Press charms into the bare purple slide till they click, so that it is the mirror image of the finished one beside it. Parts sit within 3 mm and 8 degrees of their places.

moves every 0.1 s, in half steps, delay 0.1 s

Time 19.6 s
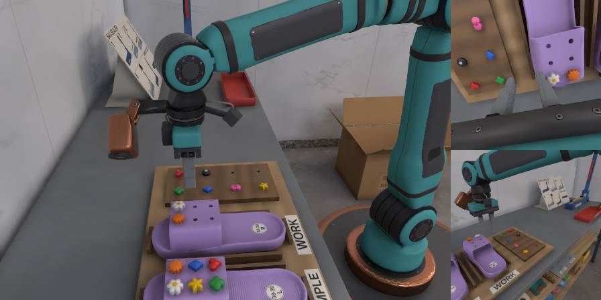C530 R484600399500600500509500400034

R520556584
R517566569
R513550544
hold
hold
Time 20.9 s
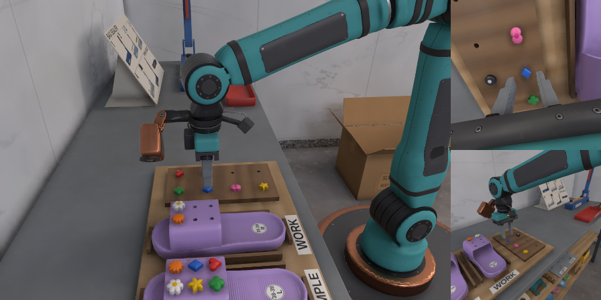C530 R489613414500600500509500400034

R502516500
R502534500
R502540500
R502528500
R502512500
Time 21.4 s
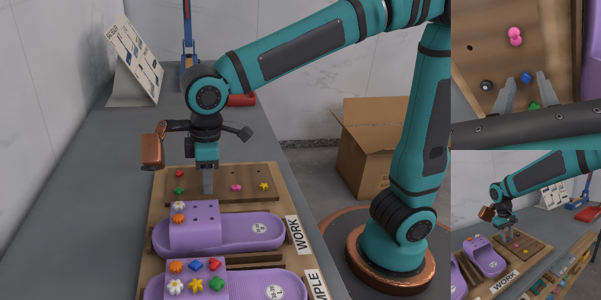C530 R489619414500600500509500400034

hold
hold
R502498500500500500466
hold
hold
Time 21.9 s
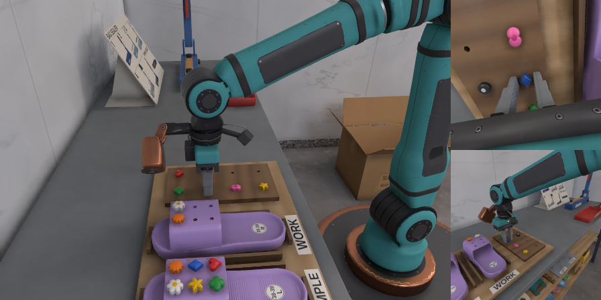C530 R489619414500600500509500400018

hold
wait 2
R502472500
R503446497
R504418474
R504408448
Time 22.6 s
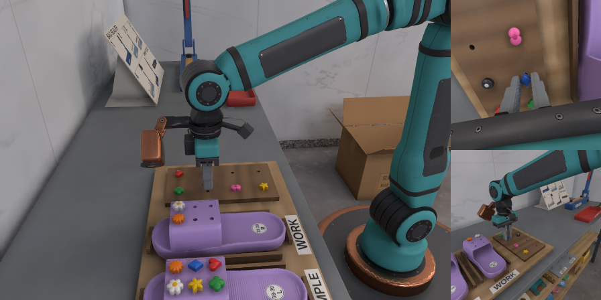C530 R490612413500600500509500400018

R504414417
R504430398
R505452384
R507468379498500500500
R508484375
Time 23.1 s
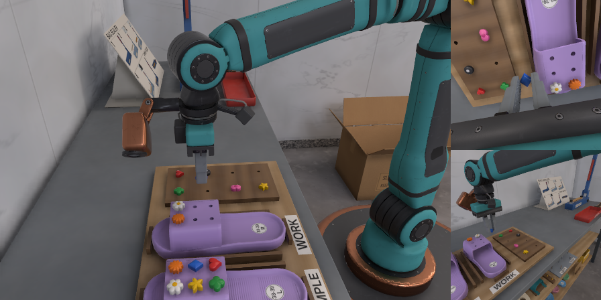C530 R487598391500600501509501400018

R508492381
R506498417
R505498460
hold
hold
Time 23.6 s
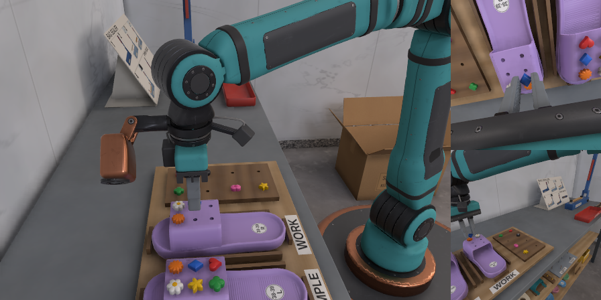C530 R486597374500600500509500400018

hold
hold
hold
R500520502
R500540502
R500546502
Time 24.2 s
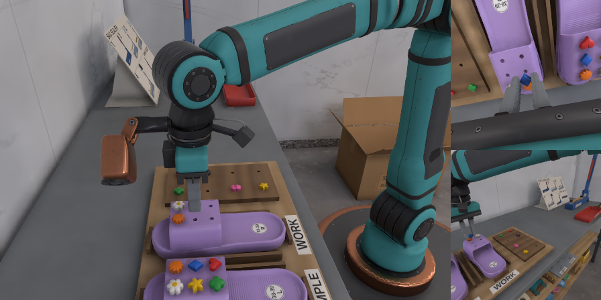C530 R486600374500600500509500400018

R502536502
R502528502
R502528502
R502522502
R502518502
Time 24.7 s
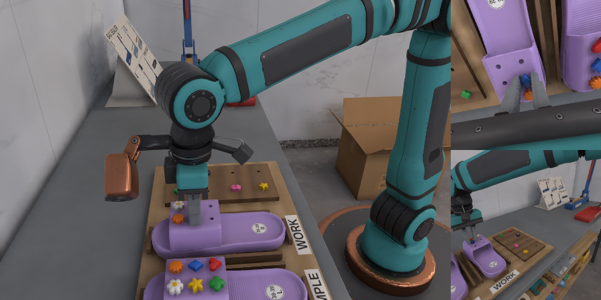C530 R486605374499600500509500400018

R502504502
R502490502
R502488502
hold
hold
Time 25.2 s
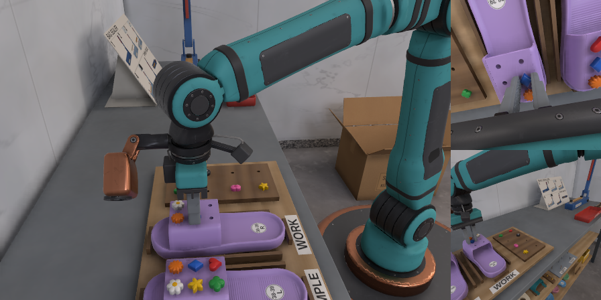C530 R486605375500600500509500400018

R502494500
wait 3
R502496502
hold
hold
R502500502
R502506502
R502506502
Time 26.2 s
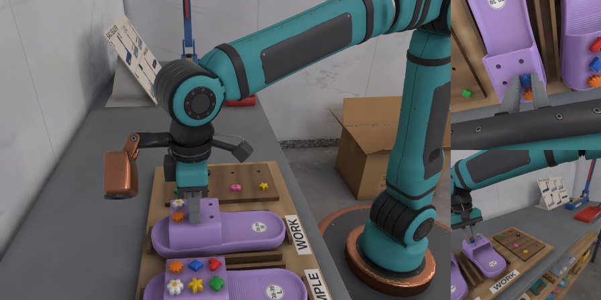C530 R486605374500600500509500400018

R502502502500500500510
R502498502500500500505
hold
hold
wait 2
R502472500
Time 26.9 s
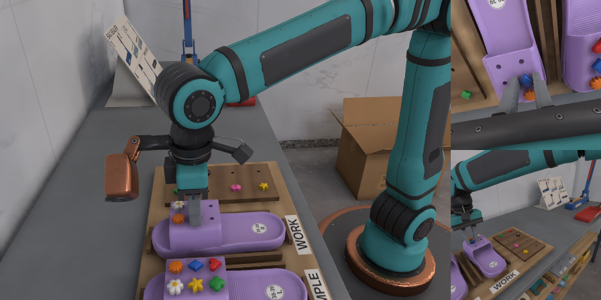C530 R486606375500600500509500400023

R506450508500500500511
R526450541
R550470579
R567490605
R571500612
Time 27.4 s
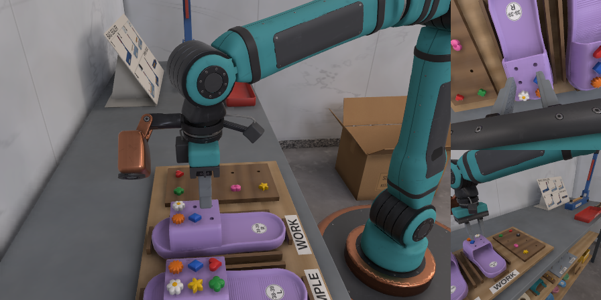C530 R494598384500600500509500400034

R570510610
R570518610
R570528608
R569538606
R564554598
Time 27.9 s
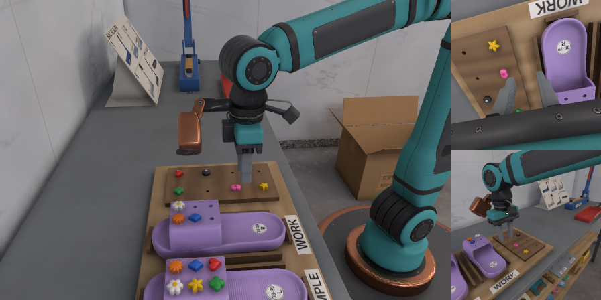C530 R513603407500600500509500400034

R556562588
R538546558
R519522527
hold
hold
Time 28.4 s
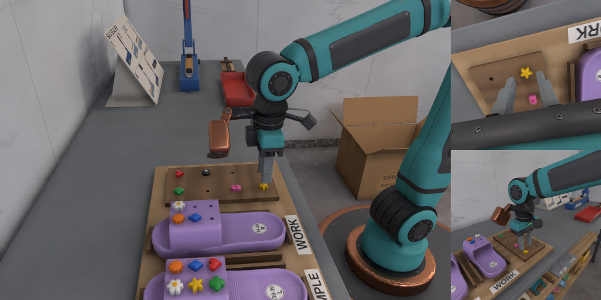C530 R522612417500600500509500400034

hold
R502518500
R502536500
R502540500
R502528500
